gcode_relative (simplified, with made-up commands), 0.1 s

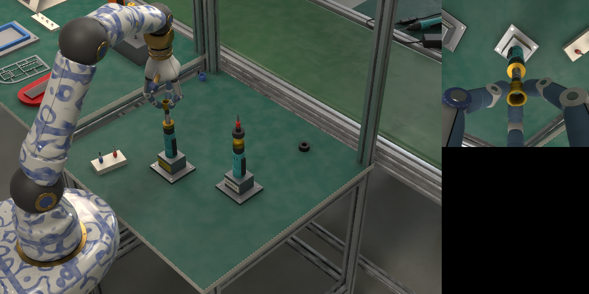R 494 156 991, 1 0 -100, -21 98 0, 17, tips 0 -15 146, 15 9 146, -15 9 146. Base. Camera -258 -1103 2097, 45 61 -66, 79 -61 -3

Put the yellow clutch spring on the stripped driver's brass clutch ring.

G91 G1 X0.0 Y0.0 Z-4.5 A0.0 B0.0 C0.0 S2.5
